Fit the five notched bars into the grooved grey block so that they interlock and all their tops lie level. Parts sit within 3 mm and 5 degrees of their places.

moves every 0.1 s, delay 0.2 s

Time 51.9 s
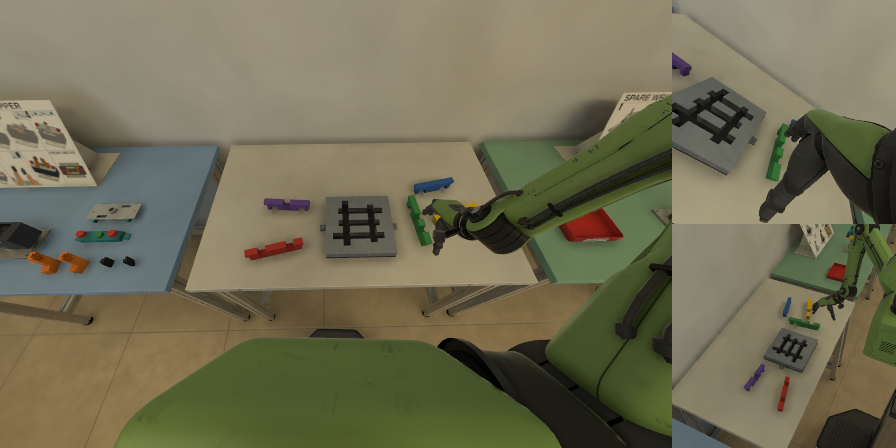C559 R566629326500600500502500600096t515488623i521606624m504606625r487607622e599515298

hold
Rm500498500
Ri498500500m500481499r500489501
Ri496500500m500456485r500458494
Ri495500500m502445462r502437467
Rm502460457r503450448
Ri498500500m502483470r502479458
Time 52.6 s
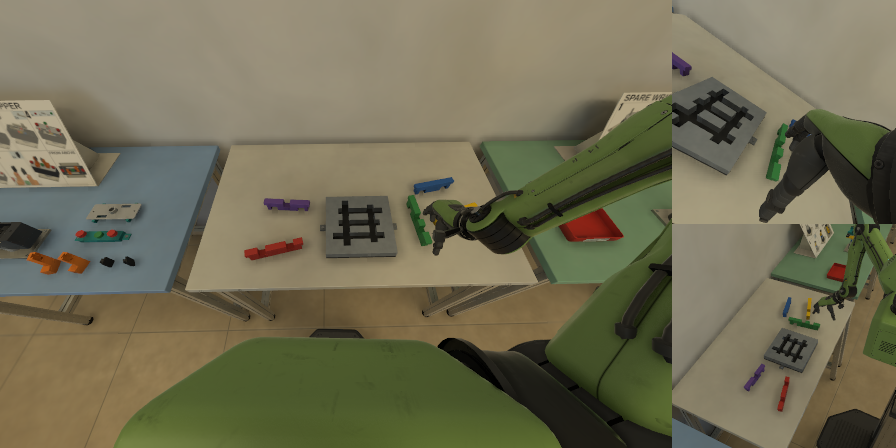C559 R566629326500600500502500600086t515488623i518605624m504571617r487576620e599515298

Rr501496480
Rm500499494r500499493
Rm500500495r500500495
B500500503
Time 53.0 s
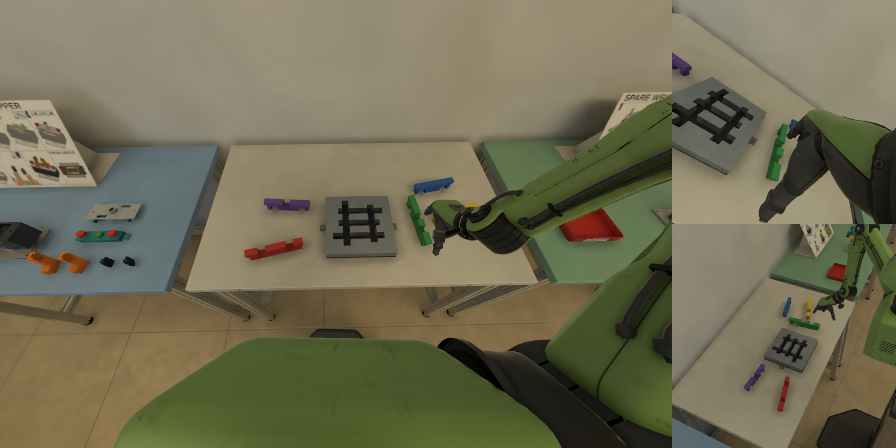C559 R566629326500600500502500600072t515488623i515605624m506543579r490539571e599515298

Rr500501498 B499500510
B498500521
R499500500 B496500531
B495500541
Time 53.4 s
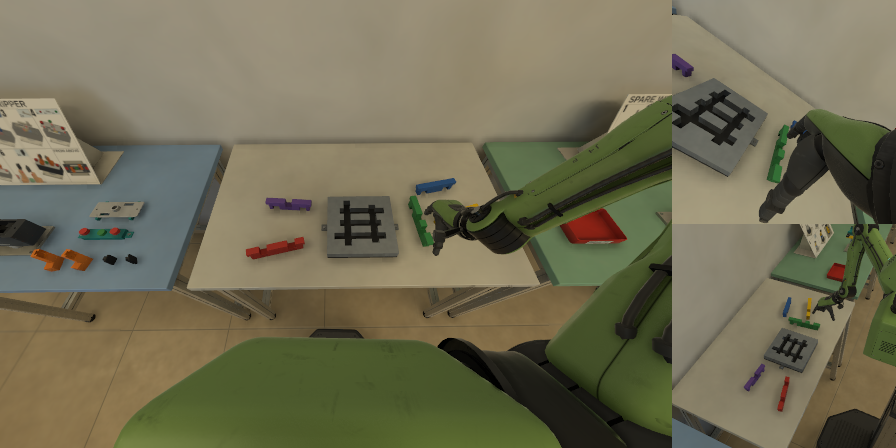C559 R566629326500600500502500600072t515488623i515605624m506544574r490540566e599515297

B494500550
R499499500 B494500558
R499500501 B493500565
R499500501 B492499571
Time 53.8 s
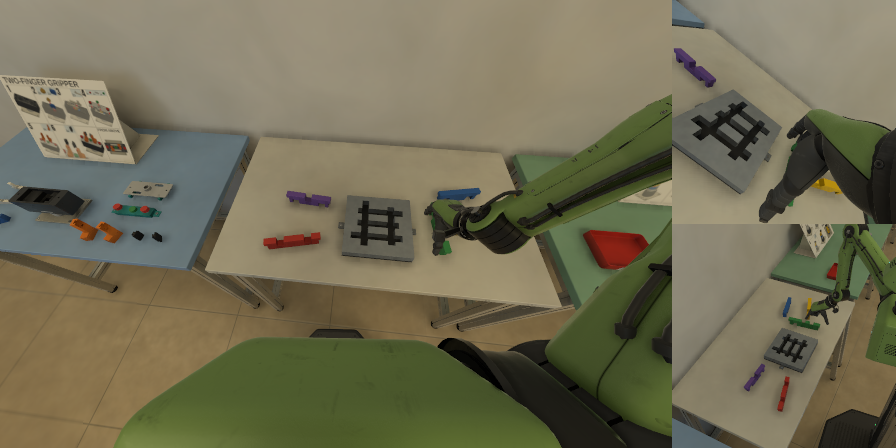C559 R566629326500600500502500600072t515488623i515605624m506544574r490540566e600515297

B491499576
B491499578
B491499581
B491499582
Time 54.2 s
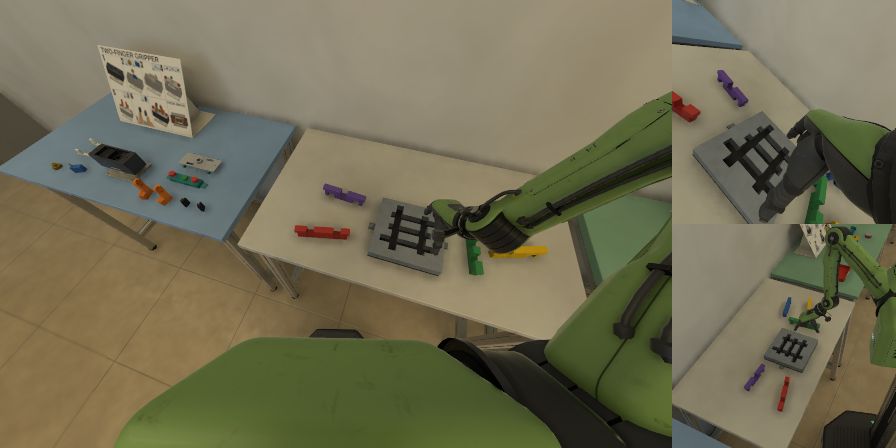C559 R566629326500600500502500600072t515488623i515606624m506544574r490540566e600515296

B491499582
B491499580
B491499577
B492499572
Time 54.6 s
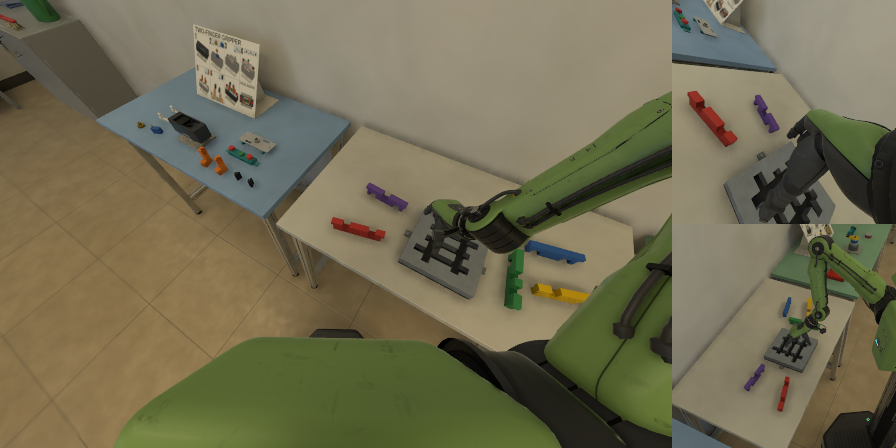C559 R566629326500600500502500600072t515488623i515606624m506544574r490540566e598515298

B493499565
B493499559
B494500551
B495500543
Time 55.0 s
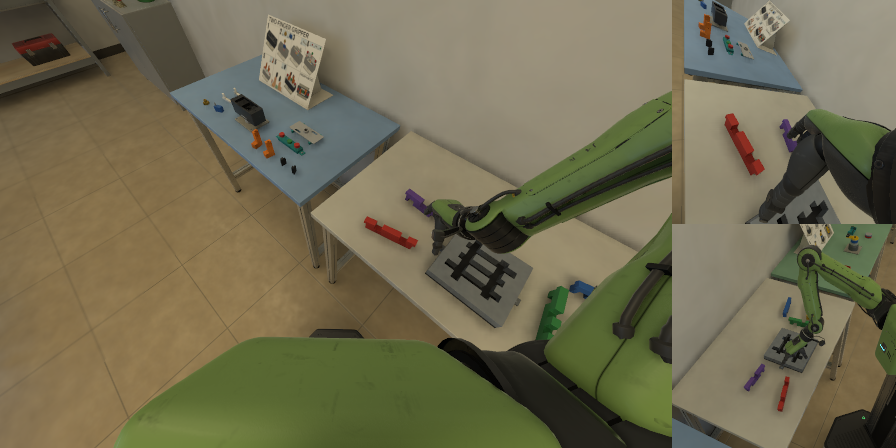C559 R566629326500600500502500600072t515488623i515606624m506544574r490540566e598515299

B497500533
B498500524
R501500500 B499500513
B499500508
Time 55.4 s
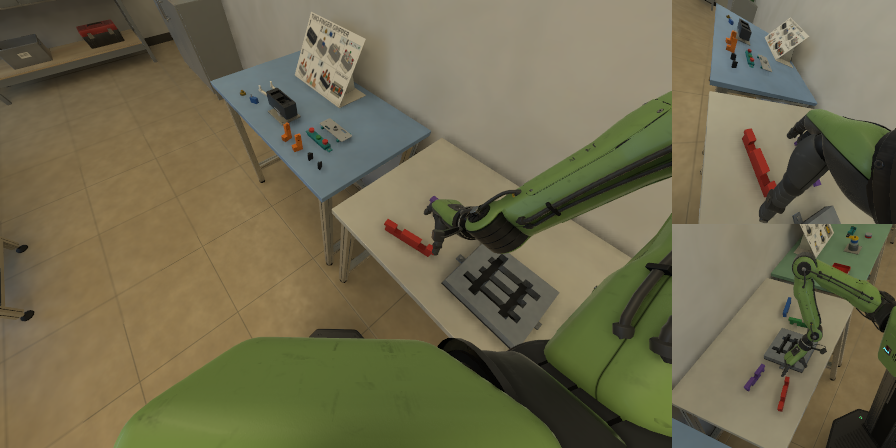C559 R566628326500600500502500600072t515488623i515606624m506544574r490540566e598515298

R501500499 B500500515
B500500532
R499500501 B500500549
R498500502 B500500561
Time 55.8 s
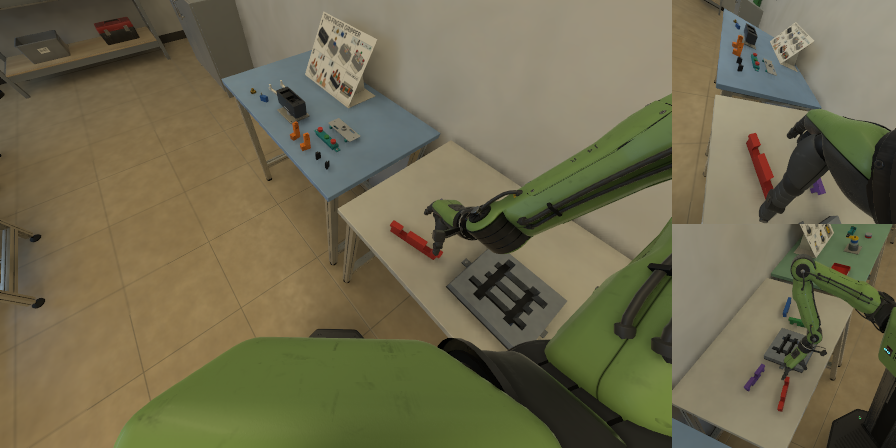C559 R566629326500600500502500600072t515488623i515606624m506544574r490540566e599515298

B500500566
R498499500 B500500566
B500500561
R500500499 B500500550
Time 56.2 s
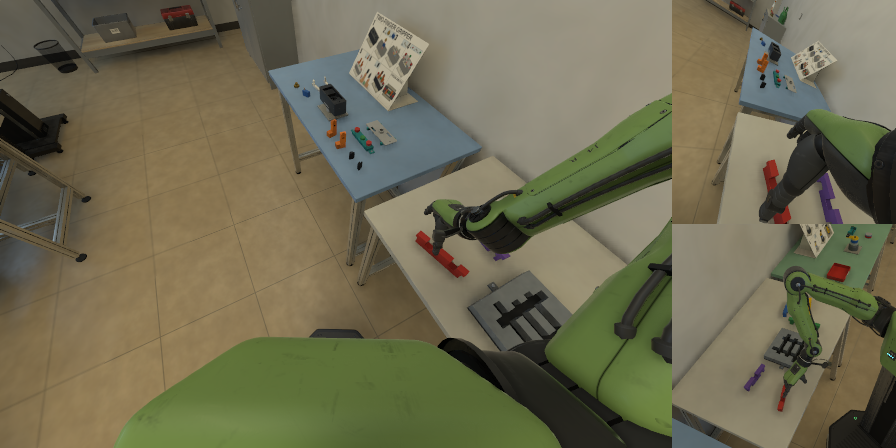C559 R566629326500600500502500600072t515488623i515606624m506544574r490540566e600515296

B500500535
B500500517
hold
R502500499
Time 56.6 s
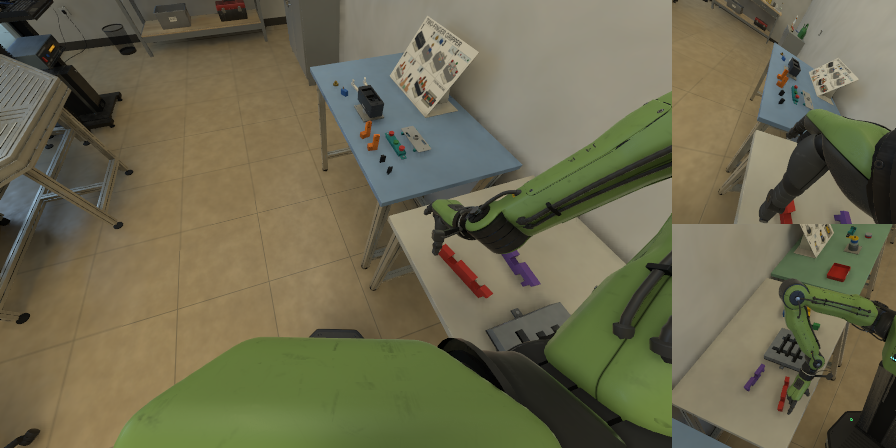C559 R566629326500600500503500600072t515488623i515606624m506544574r490540566e599515298

hold
R500499500
hold
hold
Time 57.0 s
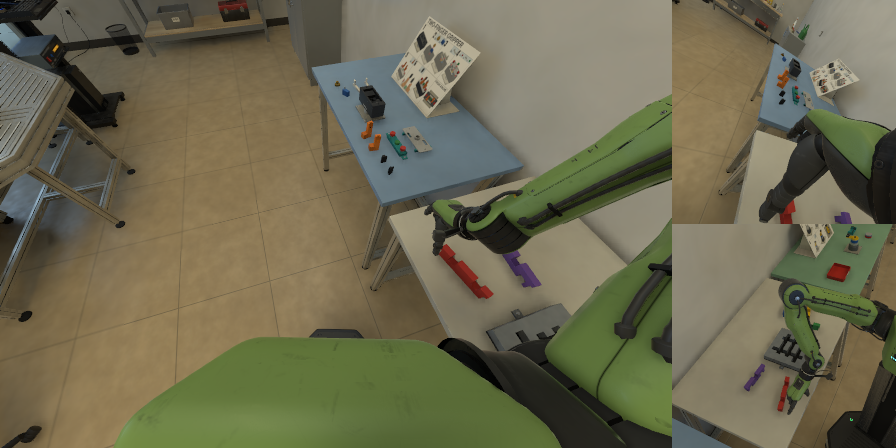C559 R566629326500600500502500600072t515488623i515606624m506544574r490540566e598515298

hold
R507502496501503501500t500506502i500494502
R514504493502506501500t500512501i500489501
R522506489504508502500i500488501
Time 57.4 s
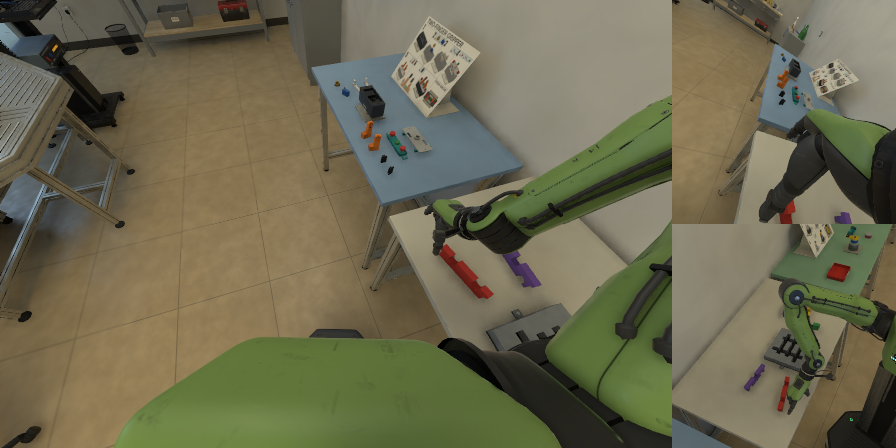C559 R566628326500600500503500600072t515488623i515605624m506544574r490540566e599515298

R527507486504511502500t500511500i500489500
R530509483505513501500t500511500i500488500
R529509482505514500500t500512500i500488500
R527510483505515500500t500512500i500489500
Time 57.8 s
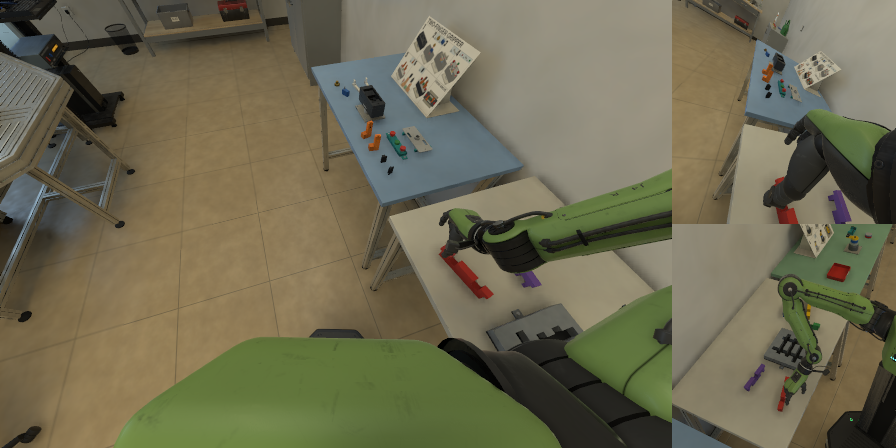C559 R577632320498600507519494598047t515504625i515588626m506544574r490540566e619529278

R526510484505515500500t500510500i500488500
R525511485504516499500t500510500i500495500
R523512486504517499500t500508500i500495500
R520513488503517499500t500501499i500495499
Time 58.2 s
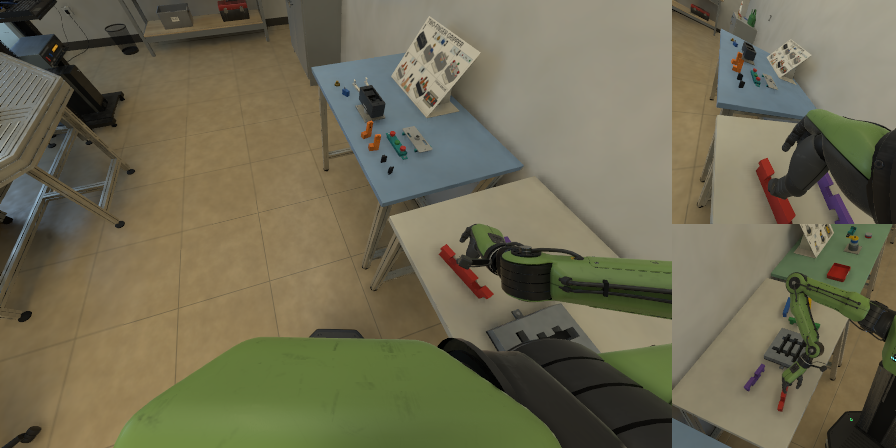C559 R587636314499599514538488592028t515516625i516575626m506544574r490540566e629545255

R517514490502517499500t501511498i501483497m500500497r500500498
R515514494500518499500t500503499i500497499m501500500r500500499
R513515498499518499500t501512498i501492498m500500498r500500498
R511516502497518500500t499496501i499508501m500500502r500500501
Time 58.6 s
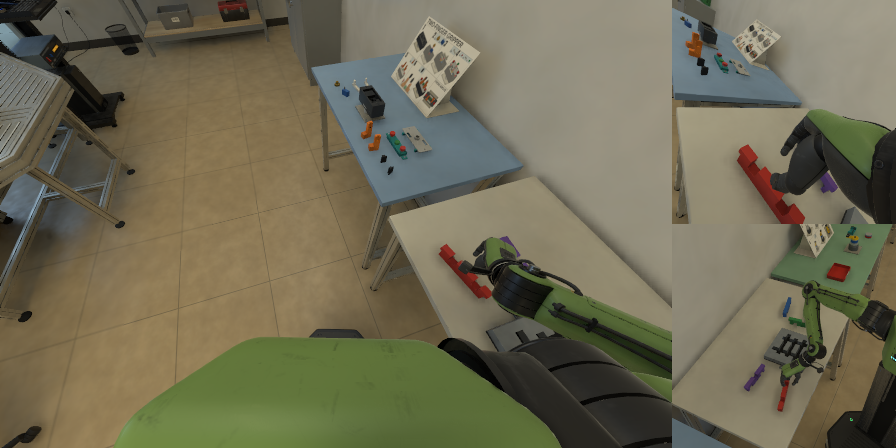C559 R596641310504599516559484579013t516525623i516564624m506543573r490540565e627571230

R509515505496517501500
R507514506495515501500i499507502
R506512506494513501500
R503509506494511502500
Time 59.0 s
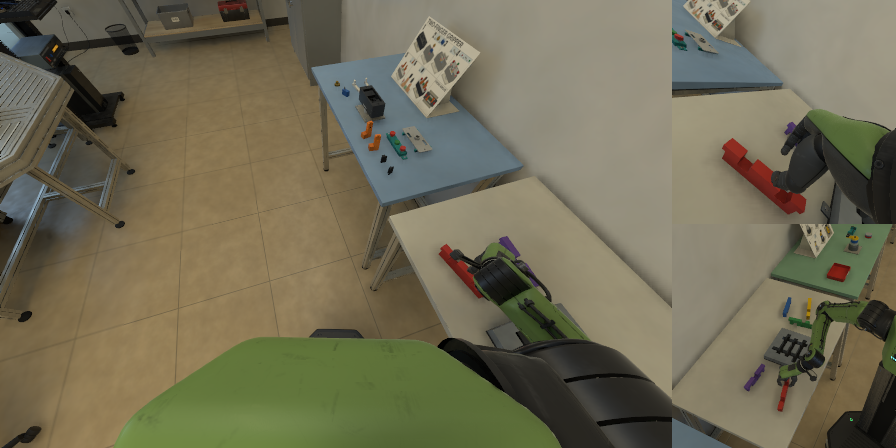C559 R601649310507599509579489560018t515524624i515570625m506543574r490540566e608603222

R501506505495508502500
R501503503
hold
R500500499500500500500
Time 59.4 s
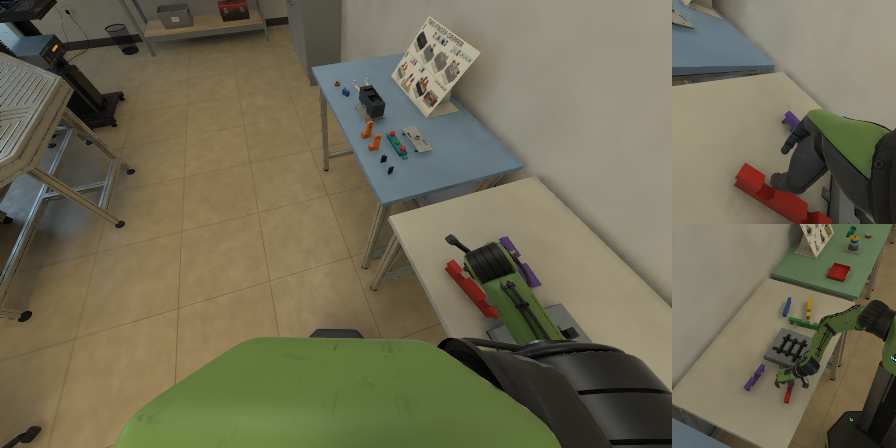C559 R601652312505600501586495551020t515523624i515571626m506543574r490540566e601612228

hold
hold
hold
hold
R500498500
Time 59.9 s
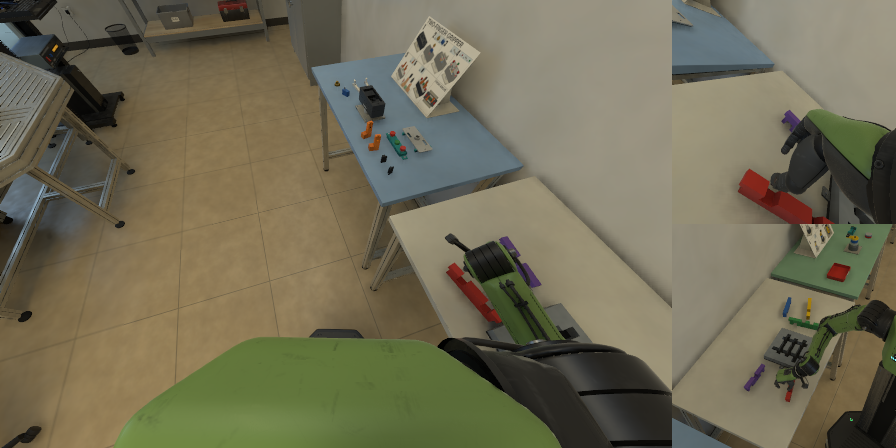C559 R601652312505600501586495551020t515523624i515571626m506543574r490540566e601612228

R500494500e500494500
R500491500e500491500
R500494500e500493500
hold
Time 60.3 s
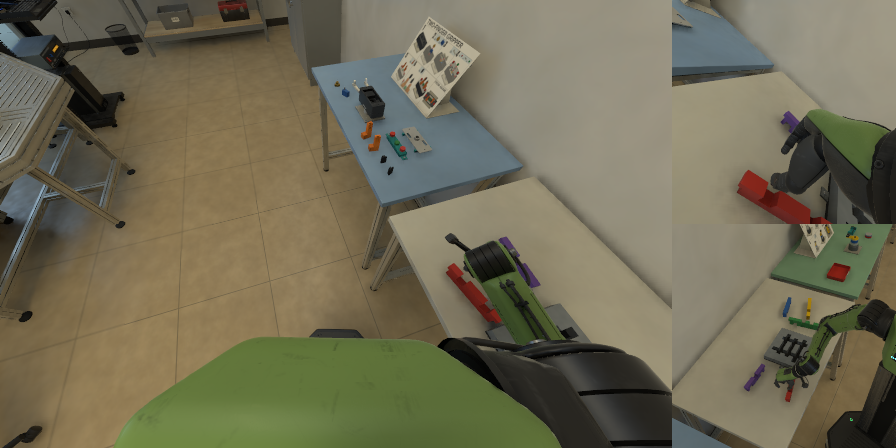C559 R601652312506600501586495551020t515523624i515571626m506543574r490540566e601612228

R500500500
hold
hold
R501500491501500499500
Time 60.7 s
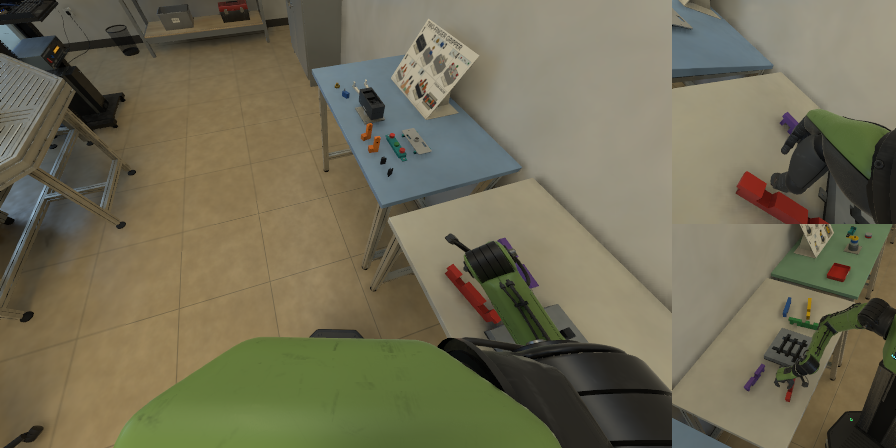C559 R601652312506600501586495551020t515523624i515571626m506543574r490540566e601612228

R502500480
R503500471502501499500
R503501467
R503505473
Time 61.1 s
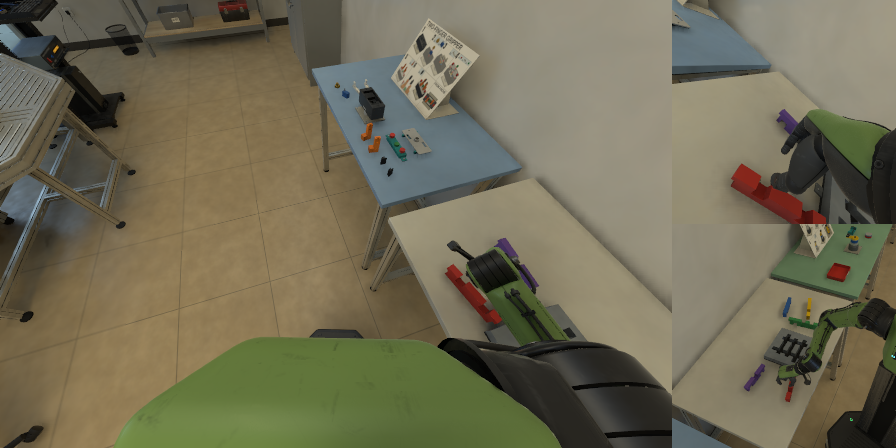C559 R602652305507600503586493551020t515523624i515571626m506543574r490540566e606605221

R502509481499501501500
R501507490
hold
R500500500500500500500
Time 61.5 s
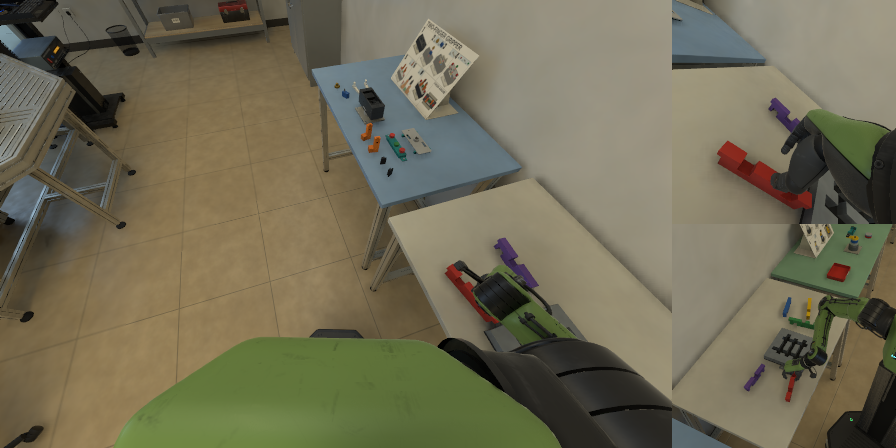C559 R603655296506600503587494550020t515523624i515571626m506543574r490540566e612595216

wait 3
R499500500
hold
hold
R500500500
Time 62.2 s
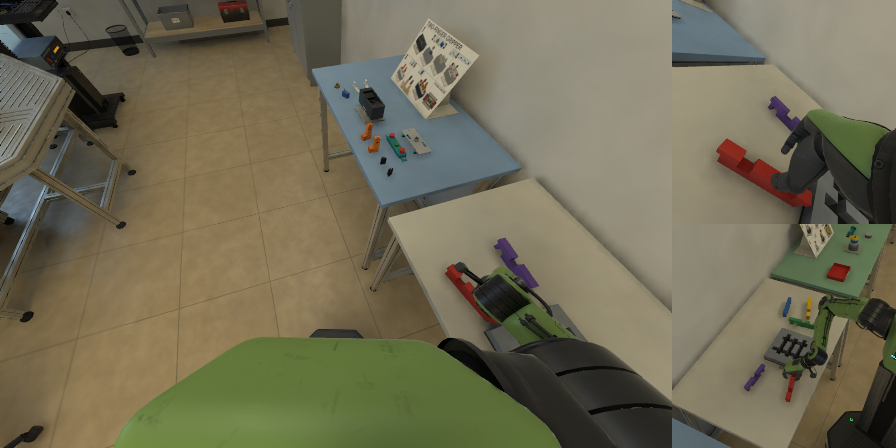C559 R603655296506600503587494550020t515523624i515571626m506543574r490540566e612596216

R500501500
R500505500500500501500
R500510500499500502500
R501515500499500502500
R501517500499500503500
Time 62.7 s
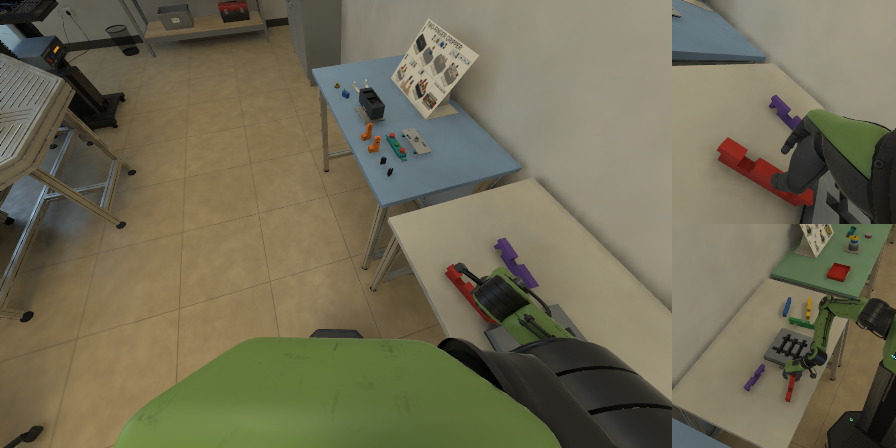C559 R603656296505600502587494550020t515523624i515571626m506543574r490540566e612596216

R500516501
R500514501499500502500
R500511500
R500508500499500501500
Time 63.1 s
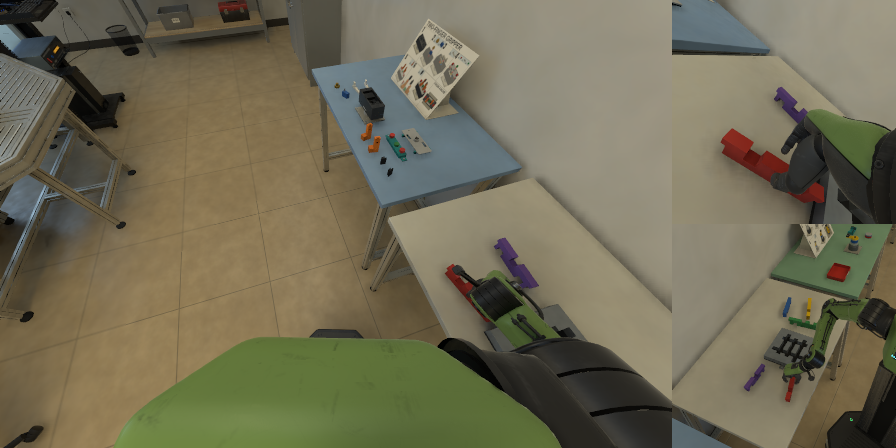C559 R604664296501600501587499550020t515523624i515571626m506543574r490540566e607601214

hold
hold
hold
hold
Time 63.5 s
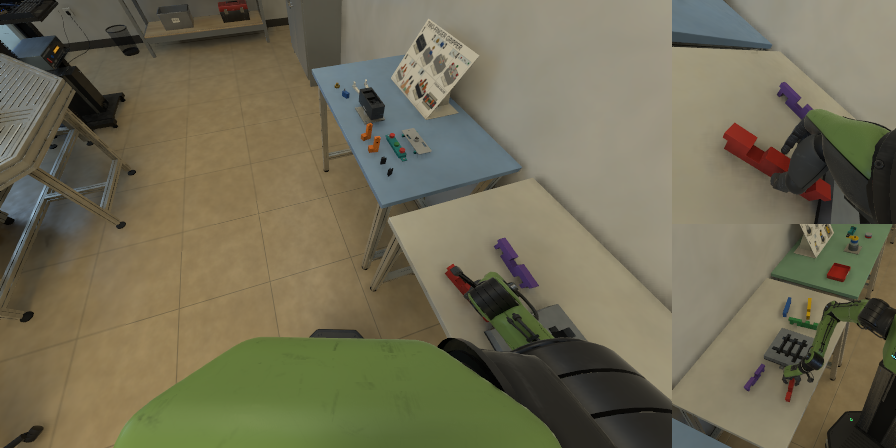C559 R604666296500600500587500550020t515523624i515571626m506543574r490540566e605603214

Rt500505500i499495500
Rt500512500i500487500
Rt500512500i501487500
Rt501503499i501495498
Rt502514495i503486494m500500498r500500498
Rt503525490i505475489m500500497r500500497
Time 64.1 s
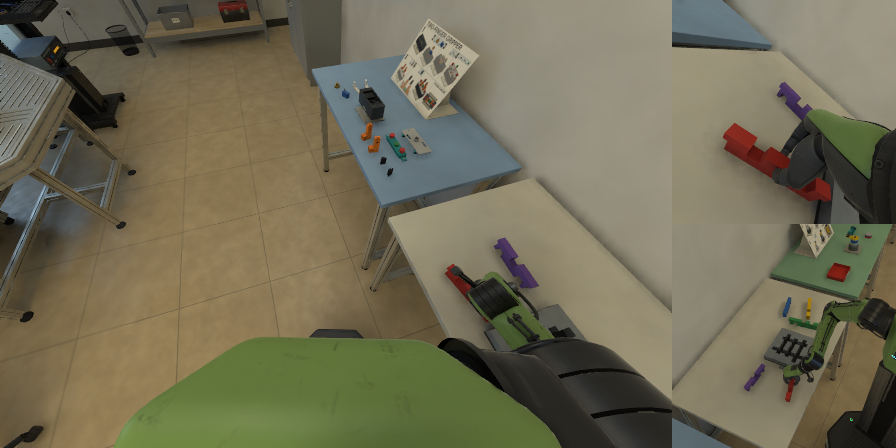C559 R604666296500600500587500550009t515530625i515563627m506543574r490540566e606603214

Rt503531487i505471487m500500497
R499500500i500471486m500500497r500500497
Rt510528488i495472485m500500497r500500497
Rt514528489i502471486m500500497
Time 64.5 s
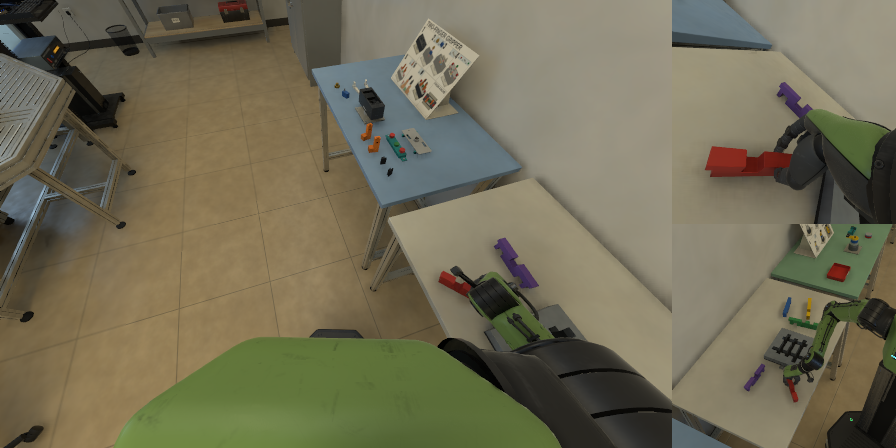C559 R604666296500600500587500550004t509533623i523560625m506544571r490540563e605603214

Rt514530487i505472487m500500497r500501497
Rt509531486i505473487m500500497r500497498
Rt503531486
Rt499530487
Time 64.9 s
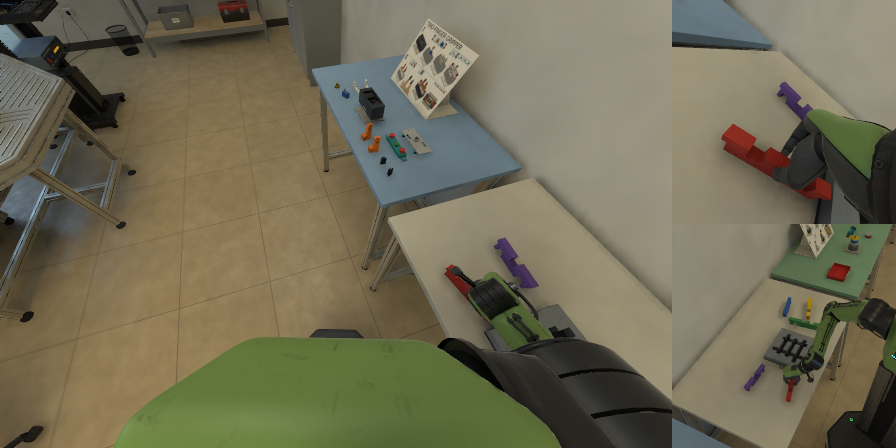C559 R603666296500600500587500550007t517530624i516561625m506544568r490541560e605603214

hold
hold
Rt501529488i504471487
hold
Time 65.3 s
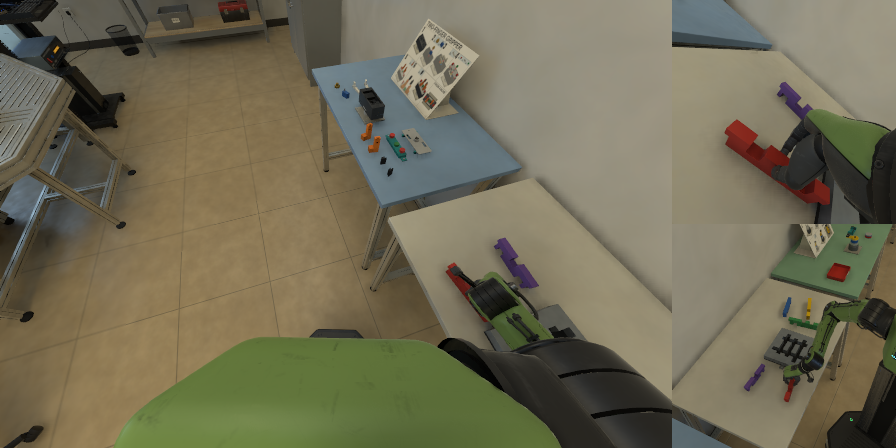C559 R603666296500600500587500550006t517532624i517562625m507544566r490537559e605603214

hold
hold
hold
R500489500501500499500
